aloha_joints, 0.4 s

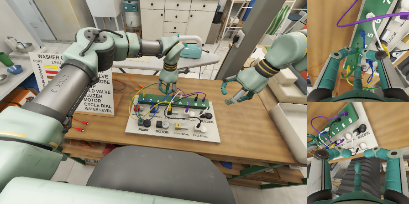R joints 83 58 -73 106 -113 107 -15, 470 -258 1011, 0 31 -95, -87 -47 -15, 33, tips 0 -25 133, 21 12 133, -22 12 133. L joints 96 3 -111 65 -102 89 -97, 576 -10 920, 0 1 -100, -65 -76 -1, 8, tips 0 11 146, 10 -7 147, -11 -6 146. Torso joints 377. Base. Camera 102 7 1406, 62 7 -78, 12 -99 0
[1.673, 0.047, -1.933, 1.130, -1.785, 1.545, -1.697, 0.05, 0.000, 0.011, 0.146, 0.010, -0.007, 0.147, -0.011, -0.006, 0.146, 1.445, 1.009, -1.271, 1.852, -1.969, 1.863, -0.264, 0.24, 0.000, -0.025, 0.133, 0.021, 0.012, 0.133, -0.022, 0.012, 0.133, 0.377, 0.000, 0.000, 0.000]

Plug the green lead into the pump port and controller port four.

[1.622, 0.038, -1.948, 1.125, -1.814, 1.495, -1.658, 0.05, 0.000, -0.006, 0.136, -0.014, 0.007, 0.130, 0.012, 0.006, 0.131, 1.445, 1.009, -1.271, 1.851, -1.969, 1.863, -0.264, 0.23, 0.000, -0.025, 0.133, 0.021, 0.012, 0.132, -0.022, 0.013, 0.133, 0.377, 0.000, 0.000, 0.000]
